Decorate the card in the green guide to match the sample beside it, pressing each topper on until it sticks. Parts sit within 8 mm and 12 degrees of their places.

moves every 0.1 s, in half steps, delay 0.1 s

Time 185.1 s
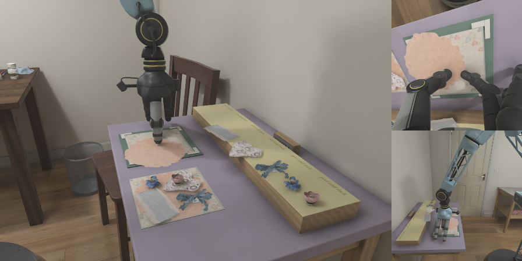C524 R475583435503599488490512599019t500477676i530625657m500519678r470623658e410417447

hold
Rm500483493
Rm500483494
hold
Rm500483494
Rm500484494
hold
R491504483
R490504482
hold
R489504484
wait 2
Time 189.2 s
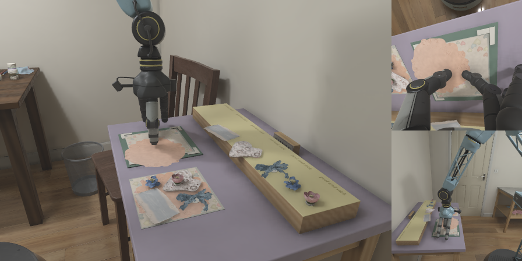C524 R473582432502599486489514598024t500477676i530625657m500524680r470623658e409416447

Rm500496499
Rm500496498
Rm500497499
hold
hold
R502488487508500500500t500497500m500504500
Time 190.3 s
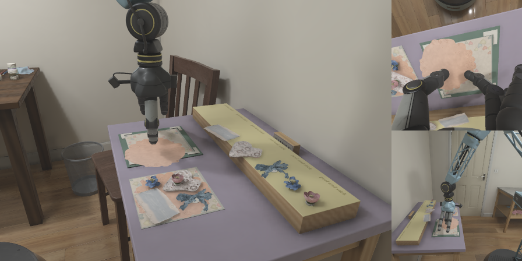C524 R474576423499600504489496599037t500469676i530625657m500529678r470623658e413409424

R506494438529500503500e523500400
R505500444527500503500e526506401
R504508446527500503500e527514399
R505514450525502503500
R504518458519502502500
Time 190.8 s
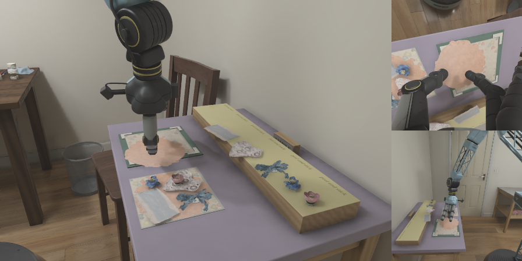C524 R475576409497596528489471595039t500468676i530625657m500530678r470623658e420411399

R503522475
R500520488
hold
R500502498500500500500
hold
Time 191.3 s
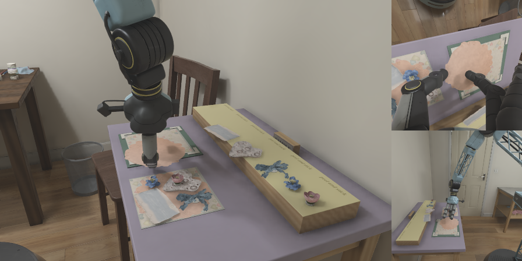C524 R476580404496594534490466593039t500468676i530625657m500530678r470623658e422414392

hold
hold
R500504500
R500508500
R500508502
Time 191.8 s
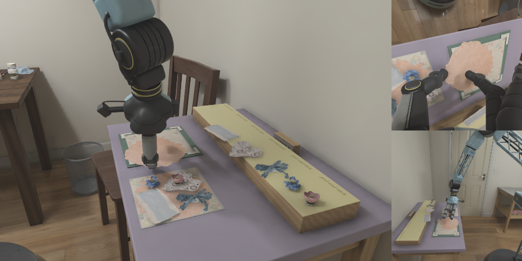C524 R476581404496594534490466593039t500468676i530625657m500530678r470623658e423415392

R500504502
R499502506
R498502509
R498500509
R499498506
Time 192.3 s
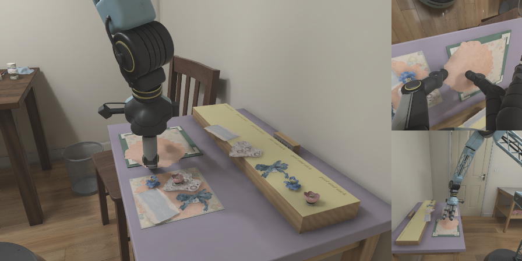C524 R476582405496594534490466593039t500468676i530625657m500530678r470623658e423415393

R499496506
R499494504
R499494504
R499494506
R500496508
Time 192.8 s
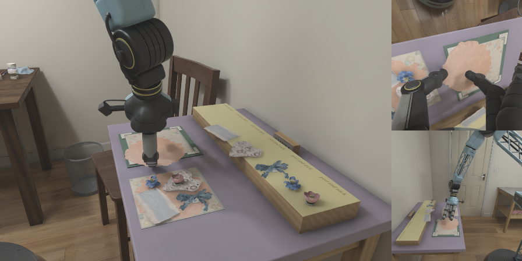C524 R476580406496594534490466593041t500466676i530625657m500530678r470623658e422414394

R500496508
hold
Rt500504499
Rt500505499
R499500504502498500500t500506499
hold
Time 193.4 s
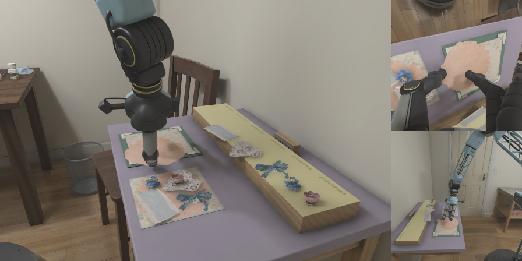C524 R476580407496594534490466593043t500464676i530625657m500530678r470623658e422414394

Rt500507499
hold
Rt500508499
R501500504t500509498
hold
R503502507t500509498
R503502507t500509498
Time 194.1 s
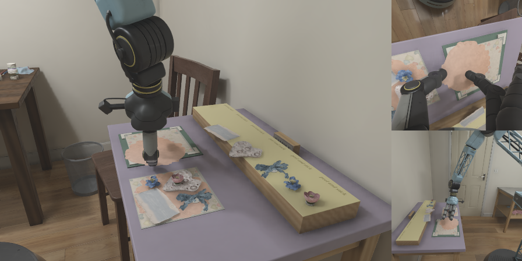C524 R476580407496594534490466593041t500465676i530625657m500530678r470623658e422414394

hold
Rt500510498
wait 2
R503500507
R506500509t500510497
Rt500511497
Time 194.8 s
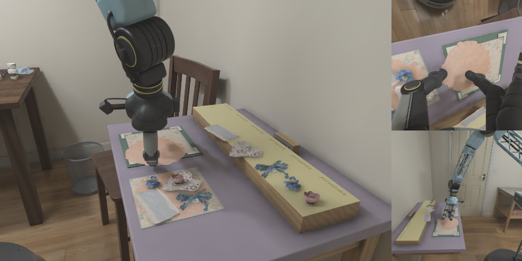C524 R476580407496594534490466594041t500466676i530625657m500530678r470623658e423414394

hold
hold
hold
Rt500511497
hold
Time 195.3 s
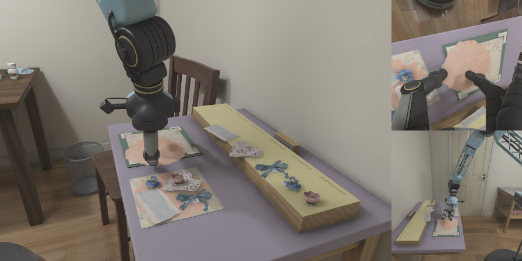C524 R476580407496594533490466594040t500467676i530625657m500530678r470623658e423414395

hold
R506500511
hold
hold
R506502511t500511498
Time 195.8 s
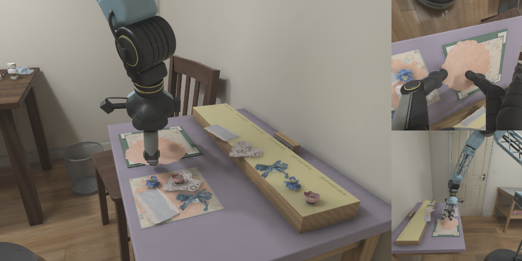C524 R476580407496594533491467594040t500467676i530625657m500530678r470623658e423414395

hold
hold
hold
R509500513t500512497
hold
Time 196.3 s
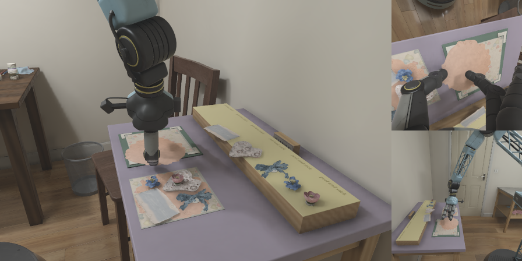C524 R477580407495594533491467594040t500466676i530625657m500530678r470623658e423414395

R509502513
R509502513
Rt500513497
hold
hold
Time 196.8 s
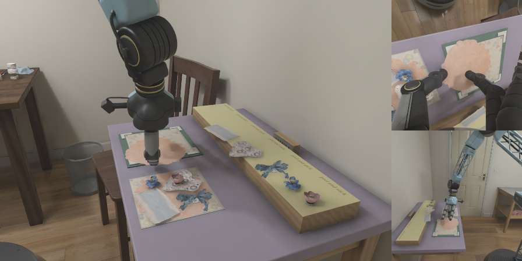C524 R477580407495594533491467594040t500466676i530625657m500530678r470623658e423414395

R509502515
R511502516
hold
Rt500514497
hold
hold
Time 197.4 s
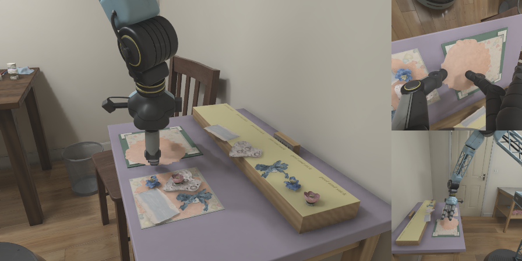C524 R477580407495594533491467594041t500466676i530625657m500530678r470623658e423415396

hold
R507504515t500515496
hold
R507504515
hold
hold
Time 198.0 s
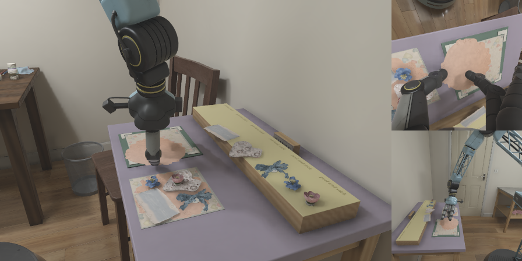C524 R477580407496594533491467594040t500467676i530625657m500530678r470623658e423415396

Rt500515496
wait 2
R507504517
R508504521
Rt500516496
hold
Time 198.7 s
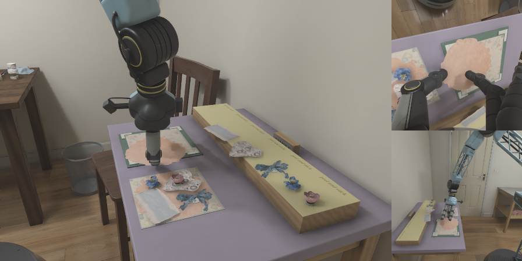C524 R477580408496594533491467594041t500466676i530625657m500530678r470623658e423415396

R506502521
hold
Rt500517496
hold
hold
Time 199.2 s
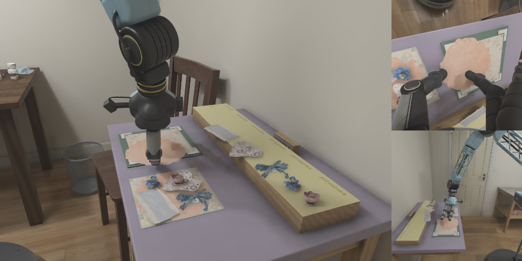C524 R478580408496595532491467594041t500466676i530625657m500530678r470623658e423415397

R508504521t500518495
R509504523
R509504523t500519495
hold
Rt500520495
hold
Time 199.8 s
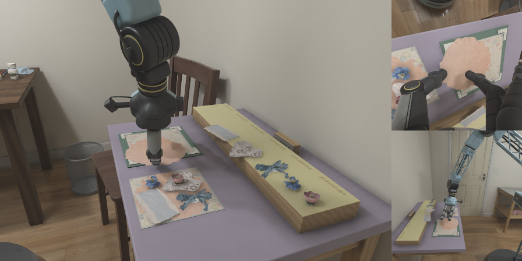C524 R478580408496595532492468594041t500466676i530625657m500530678r470623658e423415397

R506504521
Rt500521495
R506504521t500521494
hold
Rt500521494
R507504523
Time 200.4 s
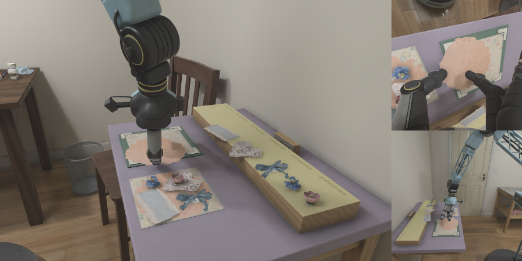C524 R478580408496595532491468594041t500466676i530625657m500530678r470623658e423415397

R509504525t500521494
Rt500522494
R509506525
R507506525
hold
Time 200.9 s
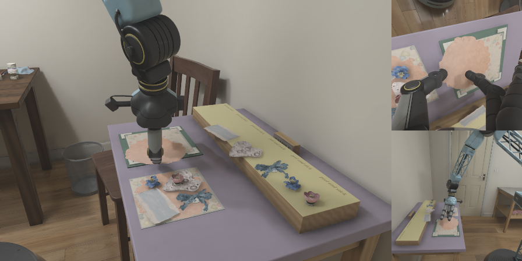C524 R478580409496595532492468594041t500466676i530625657m500530678r470623658e423415398

hold
R502504502t500496502
R501498494t500485504
R501500496t500483505
Re501502504
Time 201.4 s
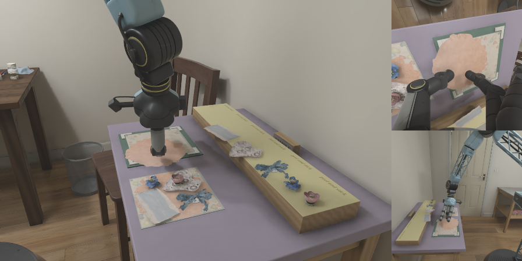C524 R479581412496594534489466593031t500476674i530625657m500530678r470623658e424416396

R500498500t500494501
R498488502
R500480500
R501474494
R500474488
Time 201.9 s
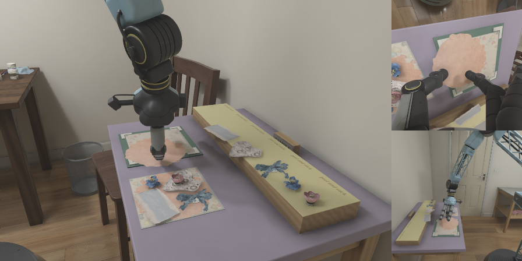C524 R479578411496594534489465593039t500468676i530625657m500530678r470623658e422414397

R500476482
R502484479
R502494487
R501498496
hold
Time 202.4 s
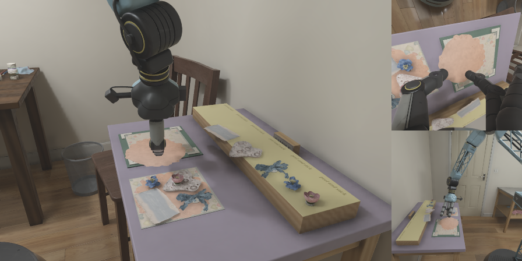C524 R480574408496594535489465593039t500468676i530625657m500530678r470623658e420411396

hold
hold
R498502502498500500500t500498500m500502500
R498502502496500501500t500495500m500505500
R497502505494500499500t500492500m500508500
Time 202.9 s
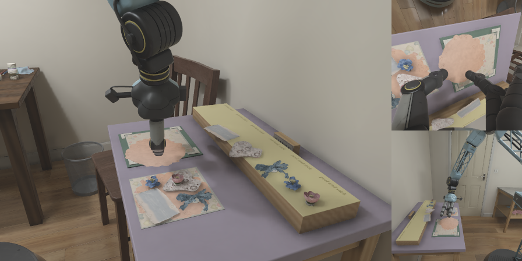C524 R479574408496594533489466594043t500466676i530625657m500532678r470623658e420411397

R497502505492500500500t500489500m500510500
R495502505492500500500t500488500m500512500
R495504507494500499500t500487500m500512500
R495504507493500497500t500487500m500512500
R495504507491500498500t500487500m500512500
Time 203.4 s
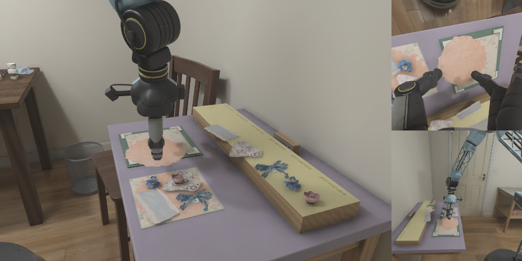C524 R479575409497596527489473596075t500450676i530625657m500548679r470623658e419410402

R493504507492500500500t500488500m500512500
R495506507492500500500t500488500m500512500
R497506507492500500500t500489500m500510500
R495506507492500500500
R495508507492500500500m500503499
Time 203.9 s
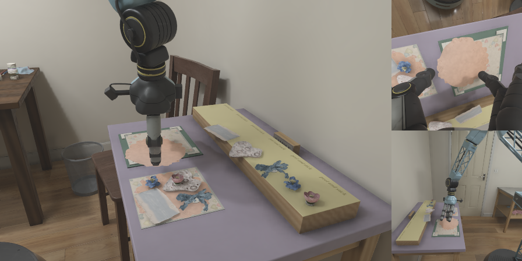C524 R477576411498598520489480597107t500434676i530625657m500564679r470623658e418410409

R497508505492500500500
R497508505492500500500
R495508505494500499500m500501500
R496508503494500499500
R498506500494500499500
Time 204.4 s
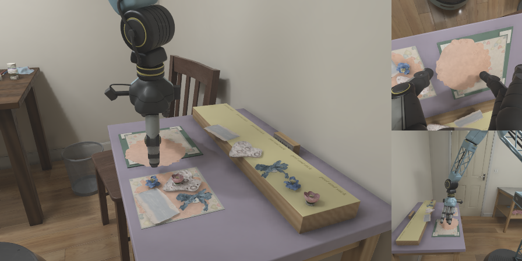C524 R476579412498599514489486598109t500433676i530625657m500566678r470623658e418411415

R500506502
R498506502
hold
R500504500e501502506
R500508500e505506505
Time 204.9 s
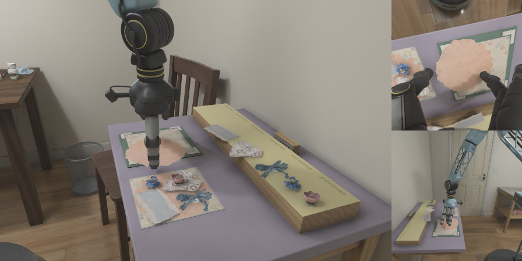C524 R476580412498599512489488599110t500433676i530625657m500566678r470623658e418412417

R500512500e506508501
R500508498e504506497
Re502502498
hold
hold
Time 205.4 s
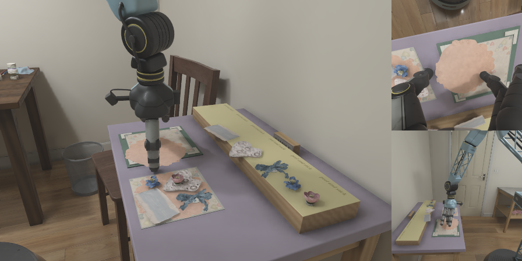C524 R476581412498599512489488599110t500433676i530625657m500566678r470623658e419413417

hold
R500504500
R500506500
hold
hold
hold
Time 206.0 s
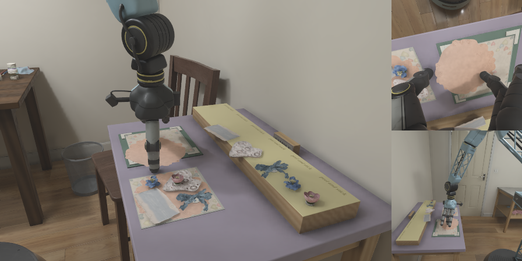C524 R476582412498599512489488599110t500433676i530625657m500566678r470623658e420414417

hold
hold
R500502498
R500504498
hold
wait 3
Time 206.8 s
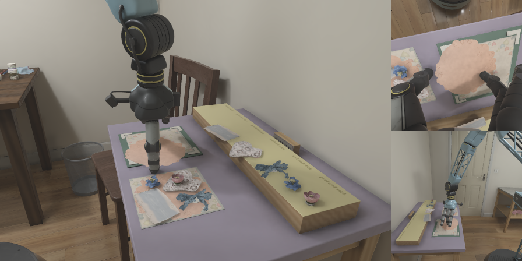C524 R476583412498599512489488599110t500433676i530625657m500566678r470623658e420414417

hold
R500498500t500497500m500502500
R500496502m500501500
R499496504t500494500m500504500
R499498504t500499500m500501500
R499500506498500498500t500497500m500504500
R499500506t500500499m500501500
